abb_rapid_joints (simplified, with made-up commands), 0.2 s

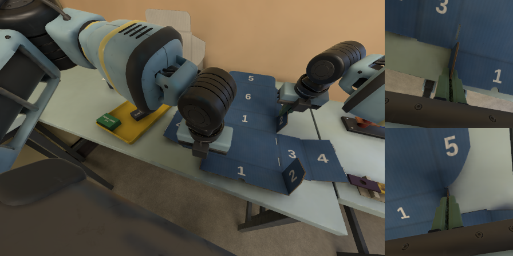R joints 128 25 -90 76 80 -81 47, 672 -146 68, 29 1 -96, 8 -100 1, 3. L joints 144 26 -102 125 95 -80 102, 407 73 66, 14 2 -99, 9 -100 -1, 3. Torso joints 297. Base. Head 22 49. Camera 219 29 394, 61 24 -76, 37 -93 0
T_ROB_R: MoveAbsJ [127.7,25.3,-89.9,75.9,80.2,-81.2,46.6], v10, fine, tool0;
T_ROB_R: g_MoveTo 2.6;
T_ROB_L: MoveAbsJ [143.6,26.0,-101.8,124.7,94.9,-79.9,102.3], v10, fine, tool0;
T_ROB_L: g_MoveTo 2.6;
Set_torso [297.2];
Set_base [0.0,0.0,0.0];
Set_head [21.9,49.2];

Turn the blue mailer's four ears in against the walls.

T_ROB_R: MoveAbsJ [127.8,31.1,-90.9,89.0,71.7,-75.8,55.2], v300, fine, tool0;
T_ROB_R: g_MoveTo 4.9;
T_ROB_L: MoveAbsJ [141.4,27.0,-100.6,116.7,103.9,-81.2,92.4], v200, fine, tool0;
T_ROB_L: g_MoveTo 4.9;
Set_torso [296.3];
Set_head [21.8,49.2];
